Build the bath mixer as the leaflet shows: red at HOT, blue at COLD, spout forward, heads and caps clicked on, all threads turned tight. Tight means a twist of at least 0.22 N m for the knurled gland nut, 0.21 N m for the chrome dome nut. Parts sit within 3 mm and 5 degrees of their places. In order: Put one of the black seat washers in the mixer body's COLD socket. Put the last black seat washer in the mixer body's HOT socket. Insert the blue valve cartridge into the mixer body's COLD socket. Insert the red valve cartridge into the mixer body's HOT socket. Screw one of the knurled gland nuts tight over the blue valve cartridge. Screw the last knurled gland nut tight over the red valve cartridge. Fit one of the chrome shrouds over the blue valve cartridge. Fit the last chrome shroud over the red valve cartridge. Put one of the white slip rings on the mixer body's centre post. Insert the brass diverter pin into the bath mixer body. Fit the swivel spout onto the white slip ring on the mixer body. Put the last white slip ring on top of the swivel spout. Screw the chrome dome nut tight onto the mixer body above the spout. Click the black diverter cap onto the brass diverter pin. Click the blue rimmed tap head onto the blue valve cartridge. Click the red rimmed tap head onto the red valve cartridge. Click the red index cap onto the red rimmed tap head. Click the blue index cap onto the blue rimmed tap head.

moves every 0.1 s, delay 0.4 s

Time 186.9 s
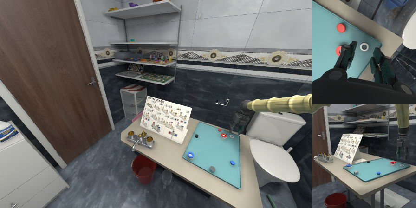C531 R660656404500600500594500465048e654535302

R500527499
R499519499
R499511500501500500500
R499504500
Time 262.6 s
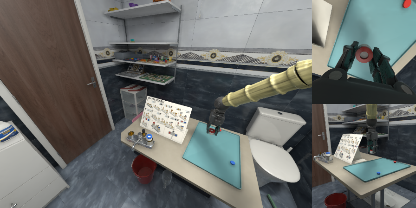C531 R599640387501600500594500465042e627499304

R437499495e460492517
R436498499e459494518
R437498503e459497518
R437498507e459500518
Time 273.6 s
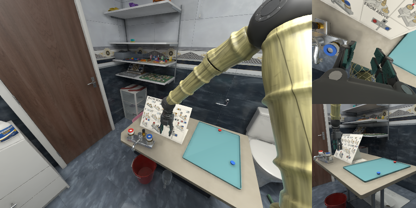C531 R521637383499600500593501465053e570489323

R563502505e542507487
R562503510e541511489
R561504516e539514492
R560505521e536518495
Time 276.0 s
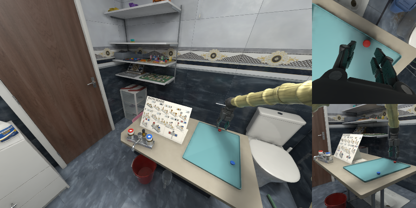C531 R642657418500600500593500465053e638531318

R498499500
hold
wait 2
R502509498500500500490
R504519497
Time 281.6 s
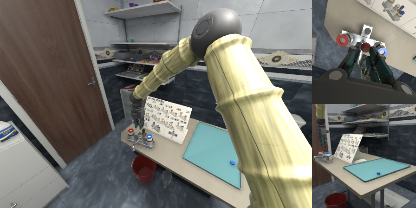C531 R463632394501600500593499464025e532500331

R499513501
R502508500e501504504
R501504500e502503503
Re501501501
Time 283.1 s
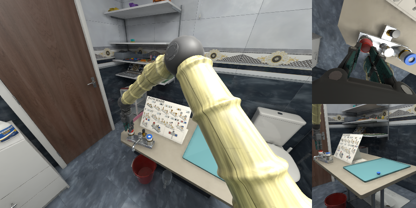C531 R448642397500600500593500464025e520510335

hold
R500502499
R499504499
R499505499
R500505499
R500505500
R500504500
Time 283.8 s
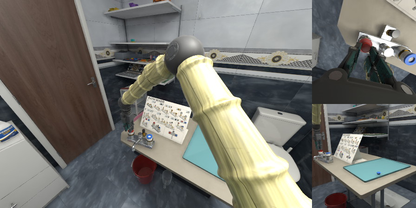C531 R449643396500600500593500464025e520510335

R500504500
R501505500
R501507500
R501509500
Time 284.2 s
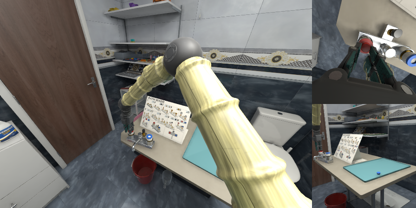C531 R449645396500600500593500464025e519511336

R501511500
R501513500
R501515500
R500501501500500500500
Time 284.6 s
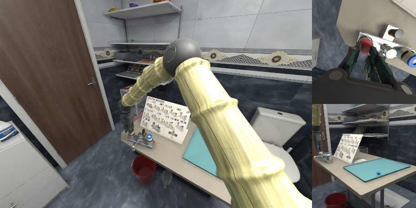C531 R448646396499600500593501464025e519511336

R500501501499500500500
hold
hold
hold
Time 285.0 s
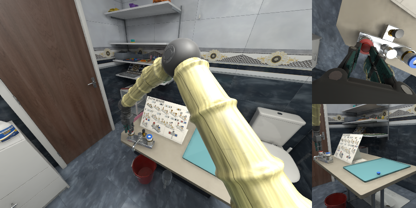C531 R448646397500600501593501464025e518511336

hold
R501501500
R501500500
hold
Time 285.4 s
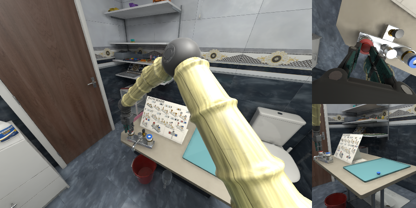C531 R448646396500600501593500464025e518511335

hold
R501500500499500499517
hold
hold
hold
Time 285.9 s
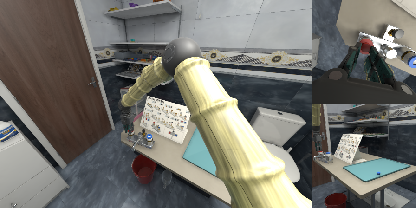C531 R448646396500600501593501464025e518511335

R504493498
R512482496
R528476493
R546480487e537471489
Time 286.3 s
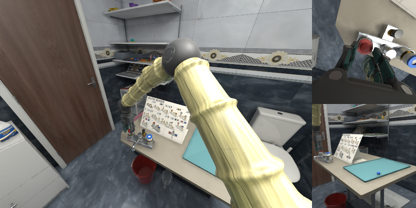C531 R449646396500600500593500464043e518511335

R559489484e544472490
R563496483500501500500e544476489
R563501483500502500500
R563503483
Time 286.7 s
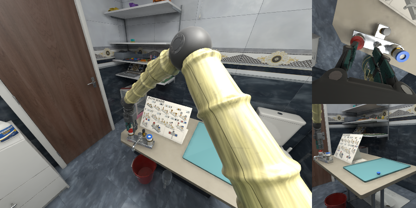C531 R460638393500600500593500464043e528502332

R564503483499502499500e539484490
R564504483499503499500e539486489
R563504483500503499500e538488488
R563504483500503499500e538489486
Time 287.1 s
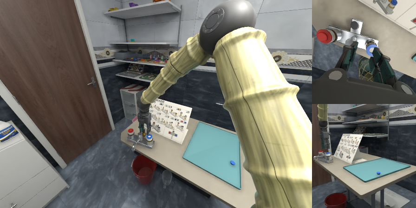C531 R484637386499600501593501463043e542494328

R563503483
R563503483499502499500
R563504483499503499500
R563504483500503499500e539494483
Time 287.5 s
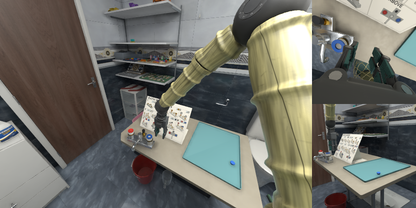C531 R512639379500600501591501459043e559488323

R563503483500503499500
R563503483500503499500
R563503483500503499500e539498480
R563503483500503499500
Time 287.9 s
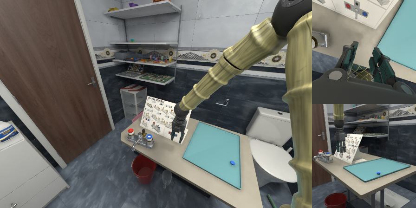C531 R539641371500600500590500456043e576484316

R564503483
R564503483500502499500
R563503484500502499500e540504475
R564504483499502499500e541507474
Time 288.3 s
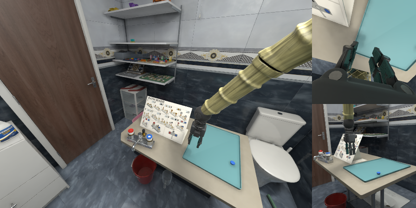C531 R570643363499600501588501452043e599483305

R564506483499502499500e538509474
R564509484e536511474
R559512486e532512479
R551516487500500498500e526514488
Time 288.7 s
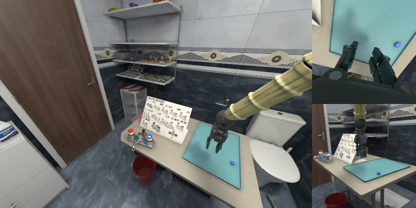C531 R597645355499600500586501449043e618485294

R537518491e517512497
R520516496
R507512499
R502507500
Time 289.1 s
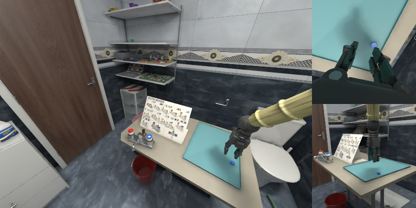C531 R619649349498600500586501449043e630489285

R500503500
hold
hold
hold
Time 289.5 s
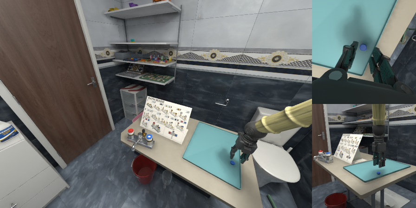C531 R627656347500600500586500449043e636494285

hold
hold
R499499501
hold
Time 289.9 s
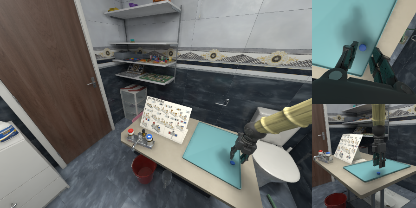C531 R627656347500600500586500449043e635494286

R499499500
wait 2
R497509498
R495519497
R496524498
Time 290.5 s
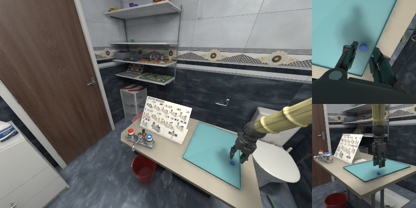C531 R627656347500600500586500449043e635494287

R498524500e500514519
R499518500e501512514
R500511499e500507509
R500504500e499502504
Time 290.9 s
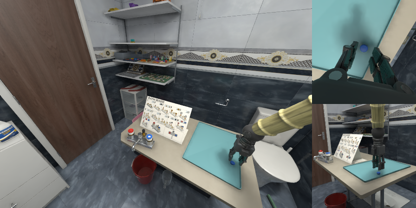C531 R626663346500600500586500449043e633497293

R499501500e500501501
hold
hold
R500499500500500500473
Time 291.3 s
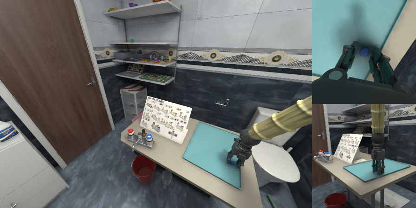C531 R626668346500600500586500449043e633500297

hold
hold
R500500500
R500498500
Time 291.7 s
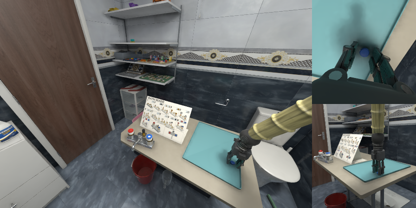C531 R626668347500600500586500449043e633501297

R500485500
R499469499
R497453499
R492445501e499473458
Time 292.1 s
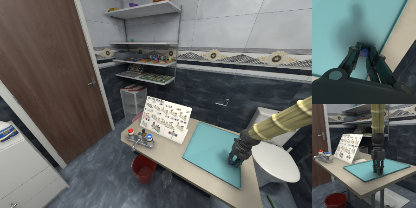C531 R626668347500600500586500449024e634501297

R475450507e490475472
R457462512500499500500e478478493
R445476516499498500500e470482511
R439485517499497500500e468488521
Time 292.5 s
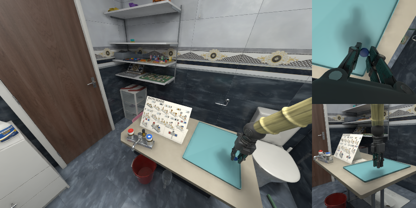C531 R625653347500600501586500448024e634494287

R439492517500497501500
R439496517500497501500
R437497517500497501500e465496527
R436497517500497501500e467498526
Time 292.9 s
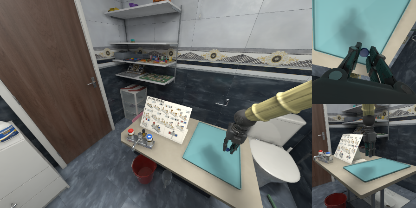C531 R603638353501600500587499451024e621482285

R437497517501497501500e466499525
R438497517501497501500
R438497517500497501500
R437497517500497501500
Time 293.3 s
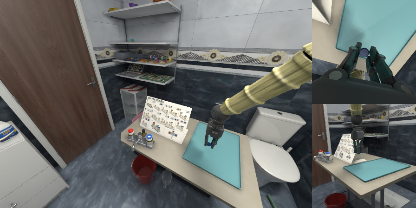C531 R580636359501600500589499454024e608480294

R437497517500497501500e467505521
R437497517500497502500
R439497517500497502500
R438497517500497501500
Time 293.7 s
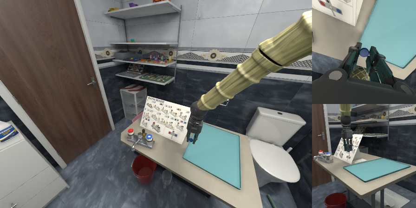C531 R554635366501600500591499458024e591479305

R436497517e462509518
R437499517500498501500e464511518
R439501517e462513517
R441505516e461515517
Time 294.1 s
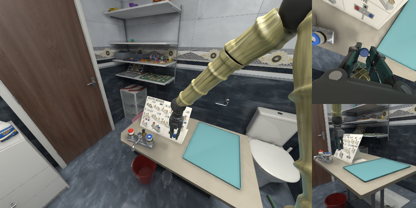C531 R527633374500600500593500462024e575481313

R449513514e464518518
R461519511e470518517
R479519506e482515513
R494515502e492509508
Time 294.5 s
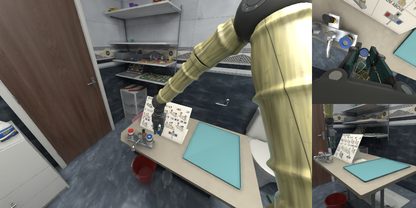C531 R501633381500600499593500464024e558486320

R501510500e497505504
R501506500e499503502
Re500501501
hold
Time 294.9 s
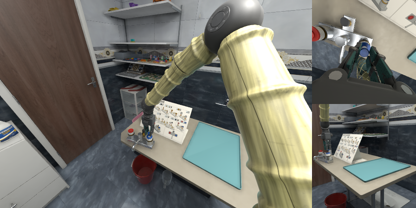C531 R487640385500600499593500464024e545493327

hold
R500500499
hold
hold
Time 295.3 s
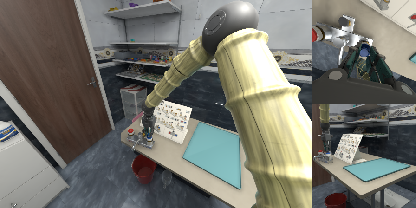C531 R488643385500600500593500464024e544495328

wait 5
R500501499
R500503498
R500505498
R500505499
R500505500
R500505500
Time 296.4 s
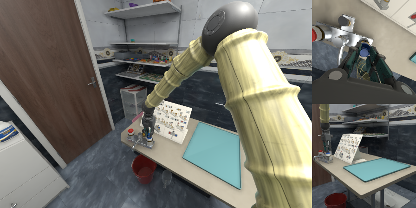C531 R488643385500600500593500464024e544495329

R500506500
R500506500
R500508500
R500510500
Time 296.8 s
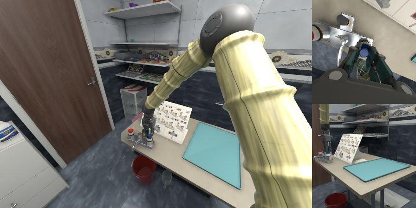C531 R488646384500600500593500464024e543496330

R500512499
R500514499
R500516499
R500500500
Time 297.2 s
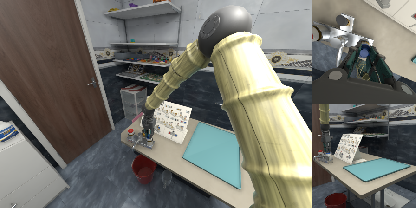C531 R488646385500600500593500464024e542496330

hold
R500500499500500500500
hold
hold
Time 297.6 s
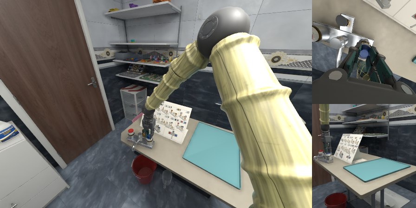C531 R488647385500600501593501464024e541497331

hold
R500499499
hold
hold
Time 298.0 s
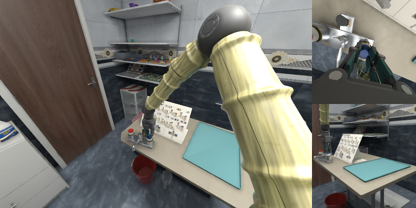C531 R488646385499600501593501464024e542496330

R500500500500500500500
hold
hold
hold
R500500500500500500536
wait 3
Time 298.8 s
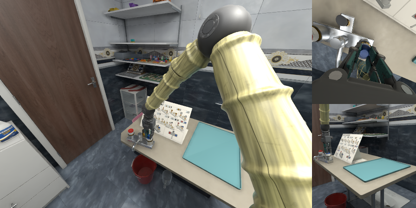C531 R488647384499600501593501464024e542496329

R499494499
R499481499499500499500
R502467497
R506456494
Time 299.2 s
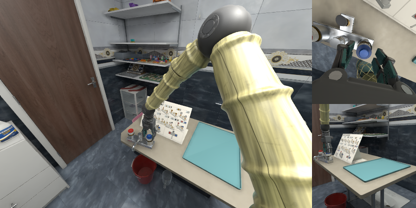C531 R488647384499600501593501464060e542496329

R513452489e526472473
R521456482e531472471
R528463476e533472469
R530468475e531475468
